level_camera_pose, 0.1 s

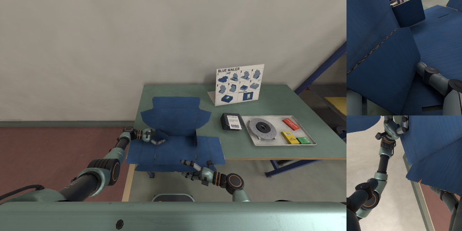R 57 645 165, -90 24 36, 15 95 -26, 89, tips 0 -51 146, 12 59 145, -12 50 147. L -67 722 390, 96 29 7, -4 37 -93, 38, tips 0 27 144, 12 -31 147, -12 -26 147. Base. Head 0 52. Camera 1545, 0 78 62, 100 0 0
R514661291410524536515595474089t500500500i500500500m500500500 L483680348596529507496537407038t500500500i500500500m500500500 B500500500 E500500

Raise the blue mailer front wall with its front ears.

R514658300408526530518595473072i500485502 L483683347595530508496539408044t500509502i500506500 E499500
